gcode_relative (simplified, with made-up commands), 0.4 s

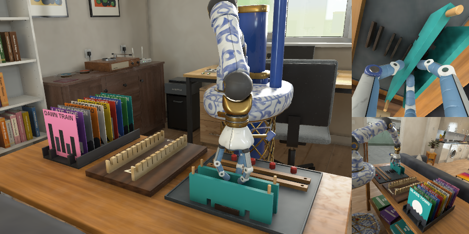R 571 227 91, 0 0 -100, 100 1 0, 29, tips 0 -22 147, 19 12 146, -19 11 147. Base. Camera 1284 512 502, -79 -53 -30, -54 84 -4

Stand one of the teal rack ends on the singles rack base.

G91 G1 X0.3 Y-0.5 Z-15.4 A0.0 B0.0 C0.0 S8.0
M100 (thumb) 0.0 9.3 -3.5
M100 (index) -10.2 -6.4 -4.6
M100 (middle) 9.9 -6.4 -4.5
